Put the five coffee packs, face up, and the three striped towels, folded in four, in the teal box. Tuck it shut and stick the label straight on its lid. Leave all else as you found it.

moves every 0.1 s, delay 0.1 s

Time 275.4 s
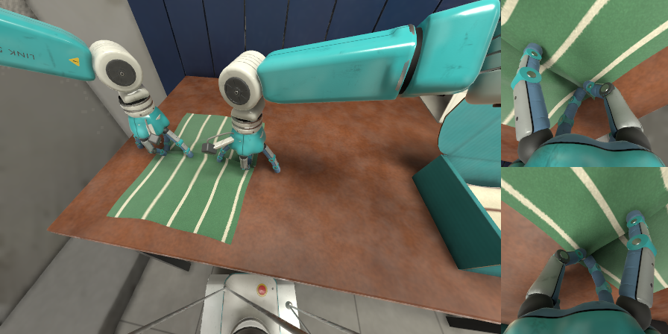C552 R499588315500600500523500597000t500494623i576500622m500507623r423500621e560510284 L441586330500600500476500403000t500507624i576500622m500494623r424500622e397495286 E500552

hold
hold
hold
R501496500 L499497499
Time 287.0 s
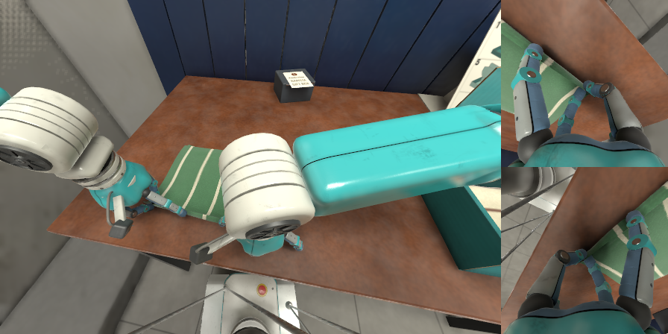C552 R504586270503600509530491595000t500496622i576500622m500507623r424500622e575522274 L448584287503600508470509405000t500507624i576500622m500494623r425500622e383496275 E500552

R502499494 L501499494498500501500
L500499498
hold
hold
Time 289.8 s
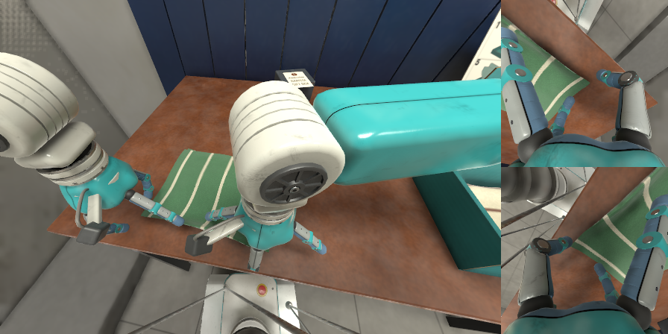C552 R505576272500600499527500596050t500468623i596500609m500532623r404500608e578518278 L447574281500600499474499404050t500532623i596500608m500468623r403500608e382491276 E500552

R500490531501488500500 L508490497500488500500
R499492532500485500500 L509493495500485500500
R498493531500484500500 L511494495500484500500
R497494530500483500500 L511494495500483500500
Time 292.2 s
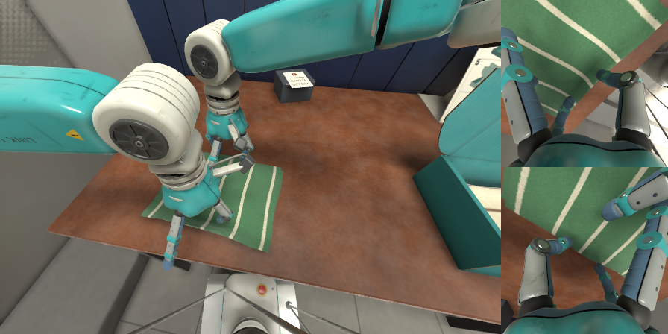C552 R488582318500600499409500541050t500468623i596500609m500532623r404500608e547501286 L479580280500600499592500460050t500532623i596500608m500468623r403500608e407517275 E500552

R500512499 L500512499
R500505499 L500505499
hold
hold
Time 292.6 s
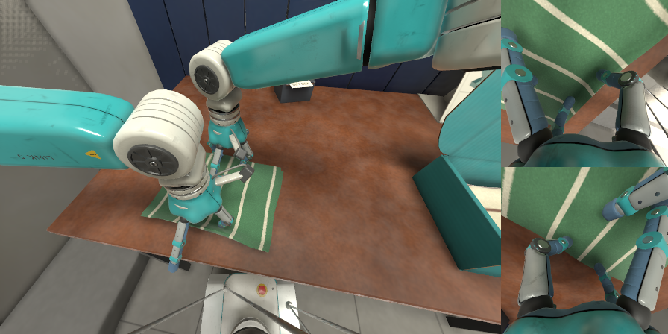C552 R488585318500600500409500541050t500468623i596500609m500532623r404500608e546503284 L479584280500600500592500460050t500532623i596500608m500468623r403500608e407518274 E500552

R500499499
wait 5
R501500499 L500500500
R502501497
R503502496 L500501499
R502502498 L501502499
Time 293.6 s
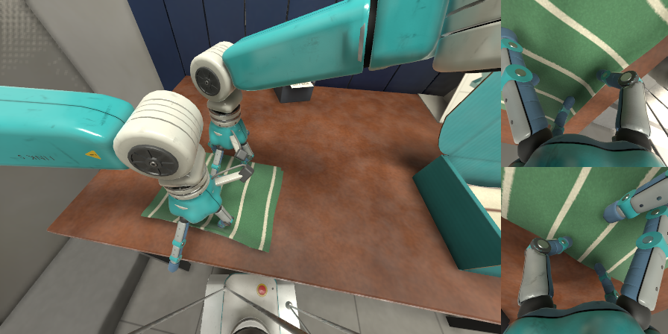C552 R488586317500600500409500541050t500468623i596500609m500532623r404500608e547503284 L479584280500600500592500460050t500532623i596500608m500468623r403500608e408519274 E500552

L500502499
R500501499 L500501499
R500502499 L500501499
R500502499 L500501499
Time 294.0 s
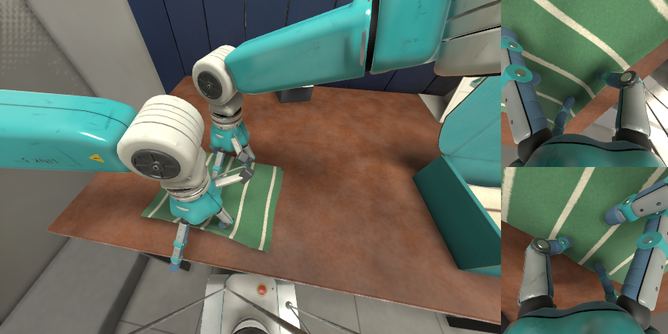C552 R489587317500600500409500541050t500468623i596500609m500532623r404500608e547504284 L479585280500600500592500460050t500532623i596500608m500468623r403500608e408519274 E500552

R499502499 L500501499
R500502499 L500502499
R500502499 L500502500
L500502500
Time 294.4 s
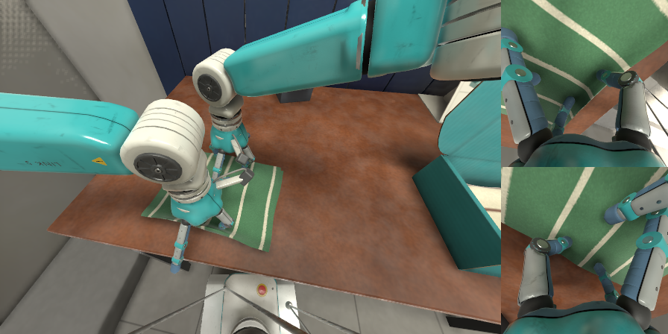C552 R489588317500600500409500541050t500468623i596500609m500532623r404500608e546504284 L479586280500600500592500460050t500532623i596500608m500468623r403500608e408519274 E500552

hold
Rm500500501
Lt500496499i498500501m500506499r501500501
Rt500501501 Lt500492498i495500504m500512497r504500503
Rm500501501 Lt500491497i495500504m500514496r505500505
Rt500505500m500495500 Lt500488496i495500504m500517494r505500504
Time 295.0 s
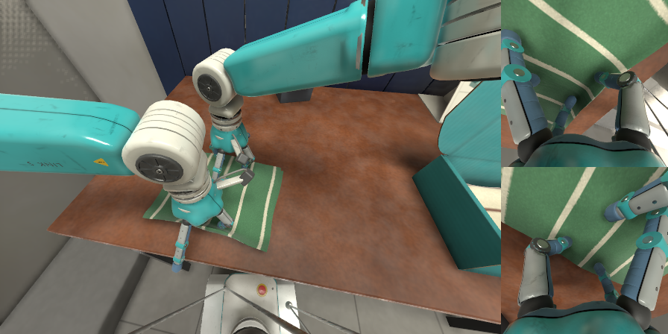C552 R489588317500600500409500541050t500468623i596500609m500531623r404500608e546504284 L479587280500600500592500460035t500525621i592500611m500477620r407500611e408519274 E500552

R500502499t500506500 Lt500488496i495500504m500516494r505500504
R500501499t500506500m500495500 L500500500t500490497i495500504m500513495r505500504
Rt500506500m500495500 L500501500t500492498i494500504m500509497r505500504
Rt500506500m500495500 L500501499t500494499i494500504m500507499r506500504
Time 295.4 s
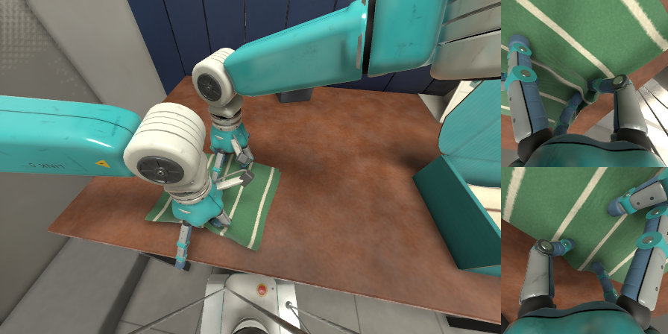C552 R489587317500600500409501541040t500474623i596500609m500527623r404500608e546504284 L479587280500600500592500460007t500512617i587500616m500492615r412500615e408520273 E500552

Rt500506500m500495500 L500501499t500495499i494500503m500505499r504500503
R500502500t500506500m500495500 L499501499t500494499i494500503m500506499
Rt500506500m500495500 Lt500493498i494500503m500507498r502500501
Rt500505500m500495500 L499502499t500492498i494500503m500508497r501500500
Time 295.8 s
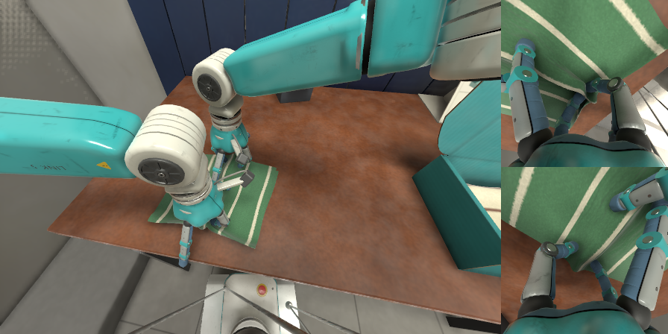C552 R489588317500600500409500541027t500480623i596500609m500521623r404500608e546504284 L479588281501600500592499460001t500510618i582500618m500495615r416500618e408520273 E500552

Rt500505500m500495500 Lt500491497m500509496
R500501500t500505500m500495500 L498502500t500490497m500510496r502500501
Rt500505500m500495500 L498502500m500511495r504500502
Rt500505500m500495500 Lt500490496i496500502m500512495r505500503
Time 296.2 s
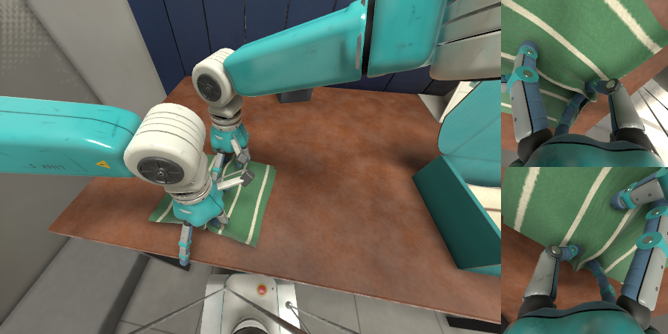C552 R488587317500600500409500541017t500486623i596500609m500516623r404500608e546504284 L480587281501600500592499460001t500508620i580500620m500494617r419500619e408520274 E500552

R500502500t500505500m500495500 L498502499t500490495i496500502m500513494
Rt500505500m500495500 L498502499m500514493r503500501
Rm500494500 Lt500489494r501500500
R501502500t500500499m500494499 L497502500r501500500
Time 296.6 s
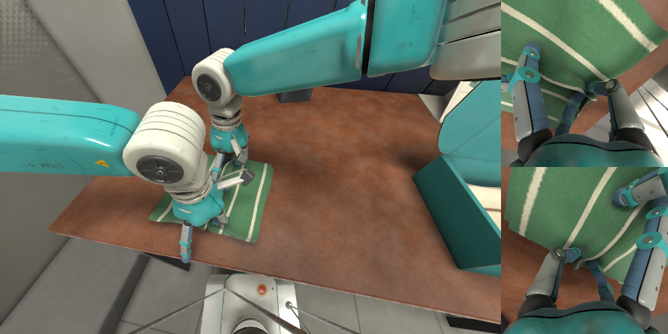C552 R488587317500600500409500541009t500490624i596500609m500512624r404500608e546504284 L480587281501600500592499460000t500508621i577500621m500494619r423500621e408520274 E500552

R501502500t500501499m500497499 Li498500501r502500501
Rt500508496i499500501m500490494r501500501 L498502499
Rt500515493i495500504m500482489r505500504 L498502499m500514491
R501501500t500518490m500477485
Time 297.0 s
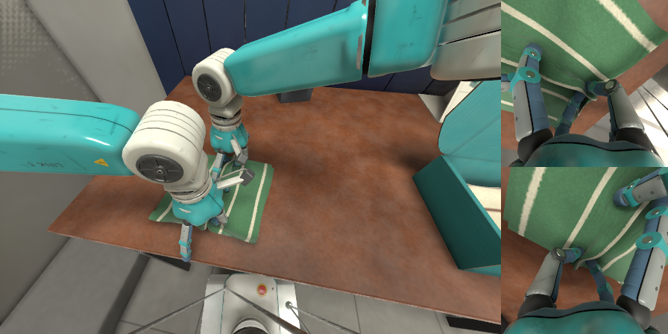C552 R488588317500600500409500541003t500493622i595500610m500509623r405500610e546504284 L480587281501600500592499460000t500508621i576500621m500494619r425500622e408519274 E500552

Ri495500504r505500504
R501501500i495500504r505500504 L498501499
Ri495500504r505500504
Ri494500504r506500504 L498502499
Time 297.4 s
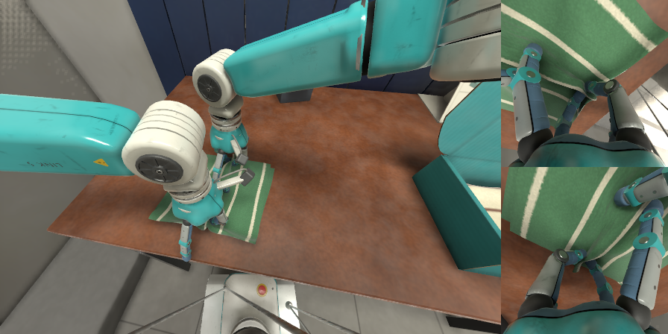C552 R488588317500600500409500541000t500495622i589500615m500509622r411500614e546504284 L479587280501600500592499460000t500508621i576500621m500494619r425500622e408519274 E500552

R501502500i494500504r506500504
Ri494500504r506500504
Ri494500503r506500503
Rr505500503
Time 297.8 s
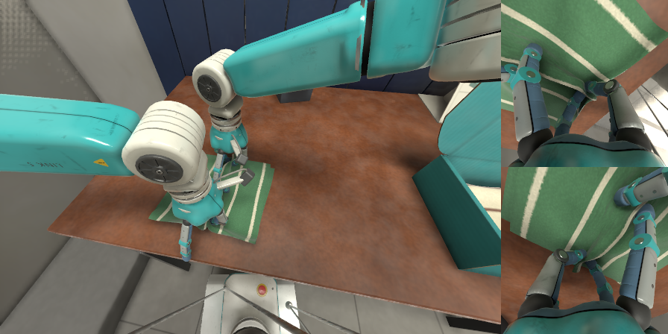C552 R488588317500600500409500541000t500495622i584500618m500509622r418500619e546504284 L479587281501600500592499460000t500508621i576500621m500494619r425500622e408519274 E500552

Ri496500502r504500502
Ri494500503r504500502
R501501500r503500501
hold
Ri494500503r502500501
hold
R502502500
Ri494500503
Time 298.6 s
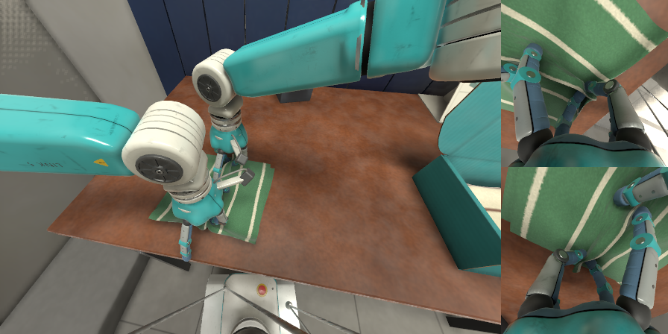C552 R488588317500600500409500541000t500495622i582500619m500509622r425500622e546504284 L479587281501600500592499460000t500508621i576500621m500494619r425500622e408519274 E500552

hold
hold
hold
hold
R501501500
hold
hold
R502502500
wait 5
R502496500 L499497499
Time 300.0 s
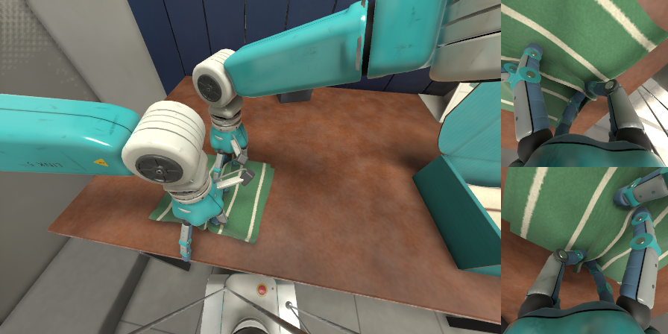C552 R488588317500600500409500541000t500495622i581500619m500509622r425500622e546504284 L479587281501600500592499460000t500508621i576500621m500494619r425500622e408519274 E500552

R502490500 L499490500
R502483501 L501483501
R502477501t500512492 L502477501500500501500
R501472501 L502473502
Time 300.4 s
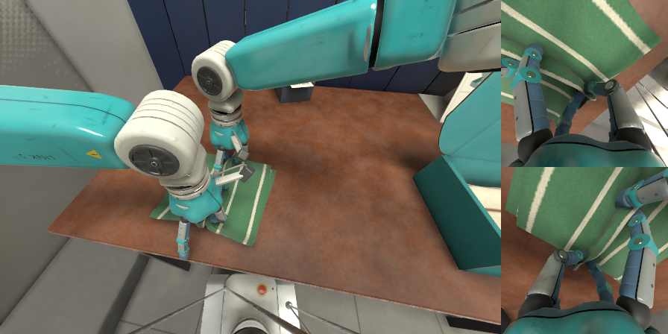C552 R489583317500600500409500541000t500495621i577500621m500509622r425500622e550502286 L479582281500600500592500460000t500508621i576500622m500494619r425500622e408517276 E500552

R502470502 L502470503
R504469502 L502469503500501500500
R504468502500501500500 L502468503500502500500
R505469502500502500500 L502469504500503501500
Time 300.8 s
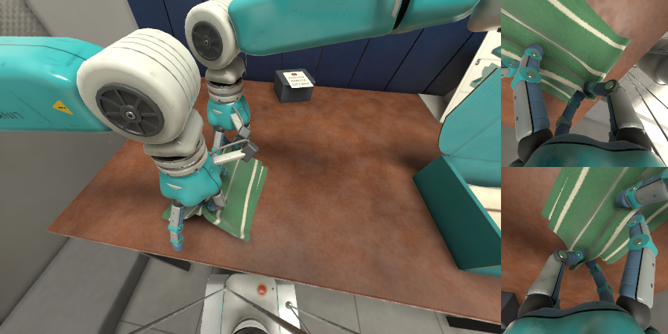C552 R490570318500600500409500541000t500495621i576500622m500508622r425500622e555496290 L480569282500600500591500459000t500508621i576500622m500494619r425500622e408511280 E500552

R505469502500503500500 L501469504499504501500
R506469503500505500500e511482508 L501469505499505500500
R508470504500506500500 L502471506500505500500
R512475504500508499500 L503475508500508500500
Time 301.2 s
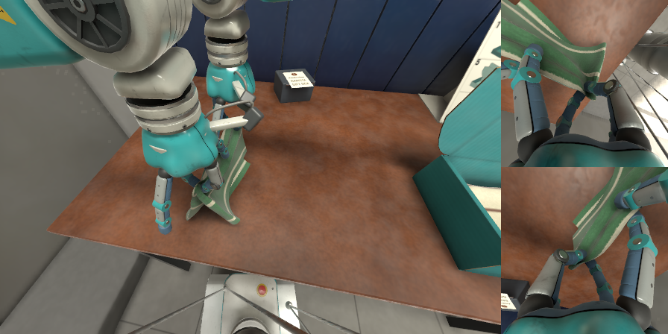C552 R493557320500600501412500547000t500495621i576500622m500508622r425500622e560488294 L481556285499600499588500453000t500508621i576500622m500494619r425500622e409505285 E500552

R515480504500510500500 L503480511500511500500
R516487504500512500500 L503487513500512500500
R517493503500513500500 L503493512500512500500
R517496502500513500500 L503496511500513500500
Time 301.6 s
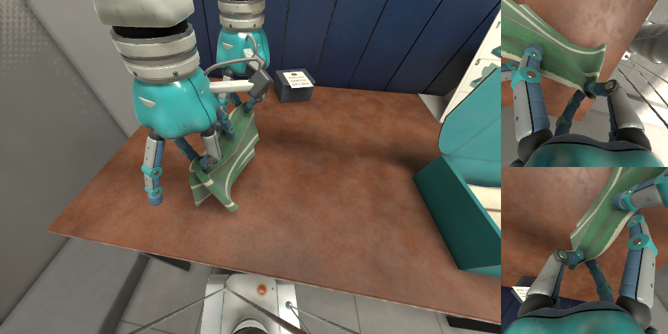C552 R499550322500600501420500560000t500495621i576500622m500508622r425500622e567486295 L482549290499600499580501439000t500508621i576500622m500494619r425500622e410499288 E500552

R517496501500513500500 L503497511500513499500e503496503
R516497501499513500500 L503497511500513499500e503497502
R516497501499513500500 L503497511500513500500
R516497500500513500500 L503497511500513500500
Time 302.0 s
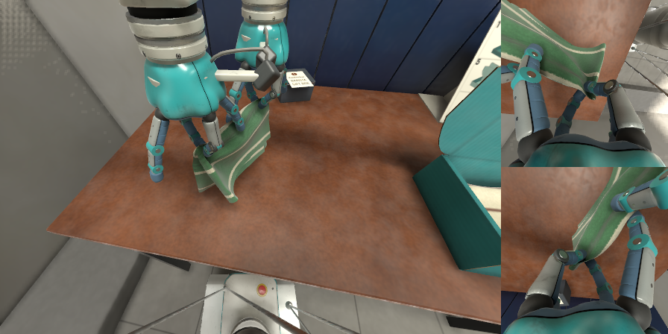C552 R507549323500600500434500575000t500495621i576500622m500508622r425500622e574486295 L484548295499600500566500425000t500508621i576500622m500494619r425500622e412496290 E500552

R516498500500513500500 L503498510500513500500
R515498499500513500500 L503498511500513500500
R515498499500513500500 L503498511500513500500
R515498499500513500500 L504498511500513500500
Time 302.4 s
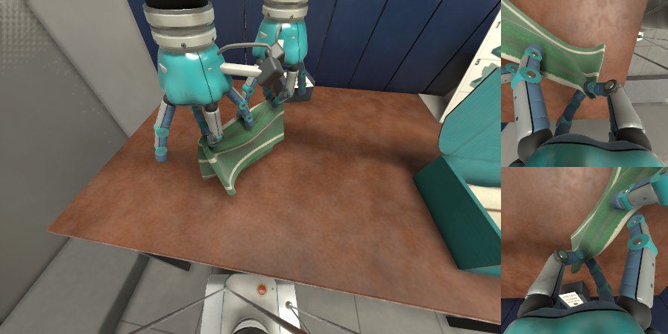C552 R514548324501600500451500587000t500495621i576500622m500508622r425500622e580487294 L485547300499600500549500413000t500508621i576500622m500494619r425500622e414494292 E500552

R515498498500513500500 L504498511500513499500
R514498497500513500500 L504499511500513499500
R513498497500513500500 L504499512500513500500
R512499497500513500500 L505499512500513500500
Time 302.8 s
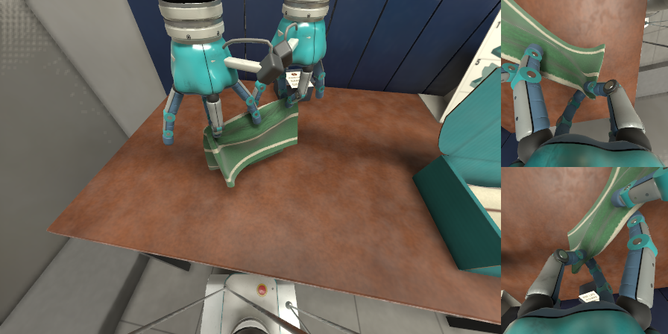C552 R520548323500600500469500595000t500495621i576500622m500508622r425500622e586488293 L487547306499600499531500405000t500508621i576500622m500494619r425500622e416491293 E500552

R512499496500513500500 L506499511500513500500
R512499496501513500500 L506499511500513500500
R512499495501513500500 L506499511500513500500
R511500494500513500500 L507500510500513499500
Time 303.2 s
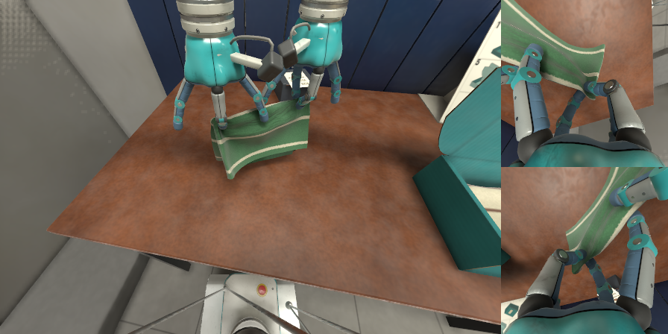C552 R525548322501600501489499599000t500495621i576500622m500508622r425500622e592489291 L489547311499600499511500401000t500508621i576500622m500495619r425500622e420489294 E500552

R510500495500513500500e512500496 L508500511500513499500
R510500495500513500500 L508500511500513500500
R510500494500513500500 L508500510500513500500
R509500493500513501500 L508500510500513500500
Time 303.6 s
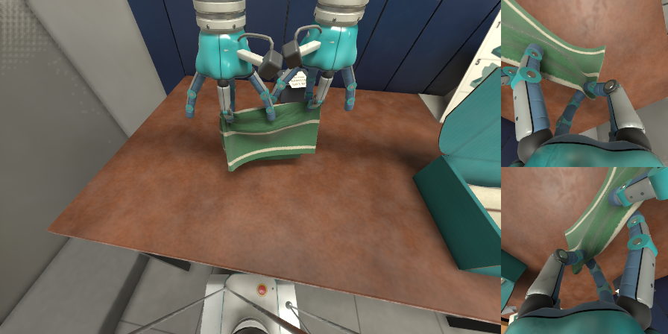C552 R530549320501600500509500600000t500495621i576500622m500508622r425500622e596490289 L493548316499600499490499400000t500508621i576500622m500495619r425500622e425488295 E500552

R509500493500513501500 L508500510500513500500
R507500493500512500500 L508500509500512500500
R506501494500510500500 L507500507500510499500
R504500495500507500500 L505500505501507499500
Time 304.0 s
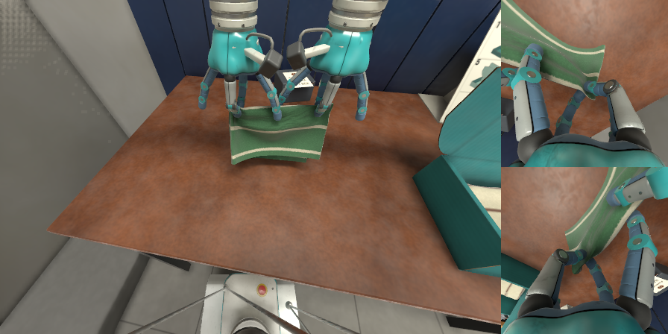C552 R533549317500600500528499596000t500495621i576500622m500508622r425500622e600492287 L496549321499600499472499404000t500508621i576500622m500495619r425500622e429487296 E500552

R503499496500505500500 L503499504501505500500
L502499501
hold
hold
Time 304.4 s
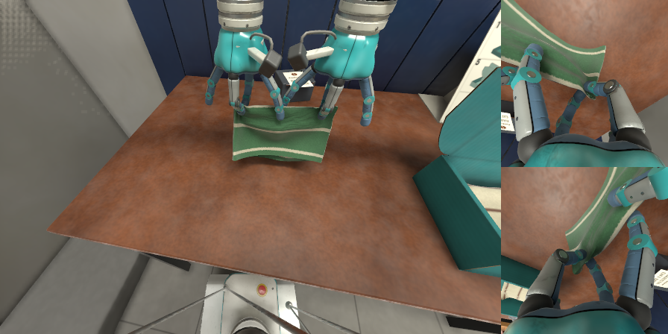C552 R535550316500600500534499594000t500495621i576500622m500508622r425500622e601492286 L498549322499600500466499406000t500508621i576500622m500495619r425500622e431486296 E500552

hold
hold
hold
hold
hold
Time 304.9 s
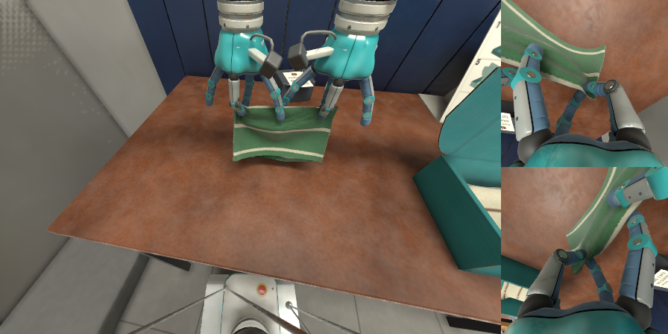C552 R535550316500600500533500594000t500495621i576500622m500508622r425500622e601492287 L498549322499600500466499406000t500508621i576500622m500495619r425500622e431486296 E500552

hold
hold
hold
hold
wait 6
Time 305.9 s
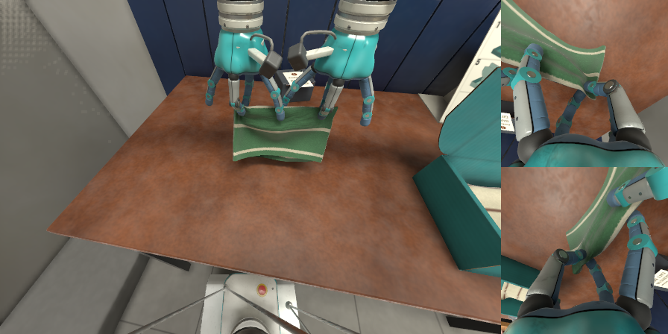C552 R535550316500600500533500594000t500495621i576500622m500508622r425500622e601492287 L498549322499600500466499406000t500508621i576500622m500495619r425500622e431486296 E500552

hold
hold
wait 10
R501499501502500499500 L500499501502500500500
R501500503505500499500 L500500503504500499500
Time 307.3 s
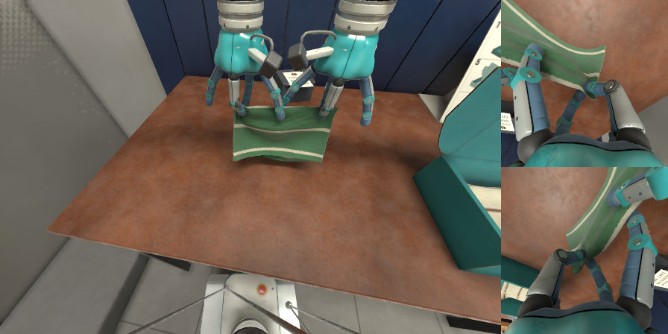C552 R535550317501600501533498594000t500495621i576500622m500508622r425500622e601492287 L498549323499600501466500406000t500508621i576500622m500495619r425500622e431486296 E500552

R501501504507500499500 L501501505507500499500
R501502505509500499500 L501502506510500499500
R501502507511500499500 L501502507512500498500
R501502508513500498500 L501503508512500498500
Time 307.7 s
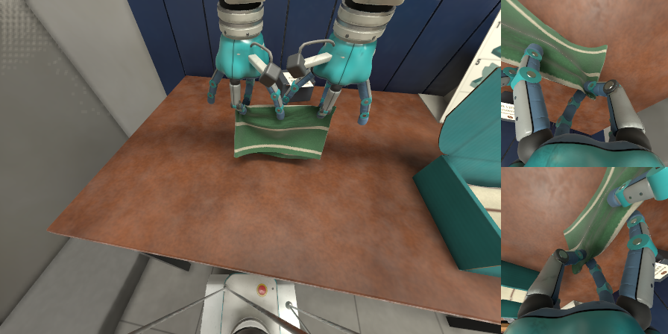C552 R535551320502599515533485593000t500495621i576500622m500508622r425500622e602492286 L498550326502599515466514407000t500508621i576500622m500495619r425500622e429486296 E500552

R502503509513500498500 L501503509513500498500
R502503509513500498500 L501503509513500498500
R502503509513500498500 L502503509513500498500e496506498
R501503508513500498500e500502499 L502504508513500498500e496508497
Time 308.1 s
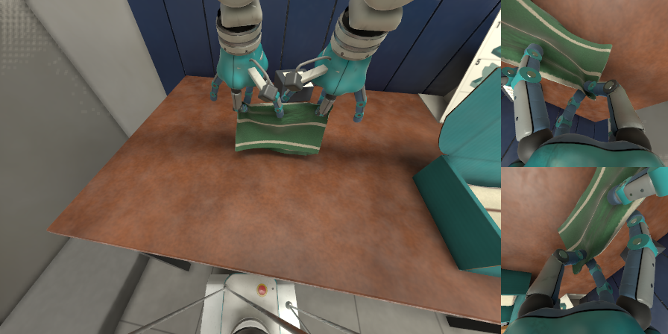C552 R536553325506594534532466588000t500495621i576500622m500508622r425500622e602494285 L499552331505594533467533412000t500508621i576500622m500494619r425500622e427488295 E500552

R501503508513500498500e499503499 L501504508513500498500
R501503509513500498500e499504499 L501503509513500498500
R501503507512500498500 L501503508512500498500
R501502506510500499500 L501502506510501498500
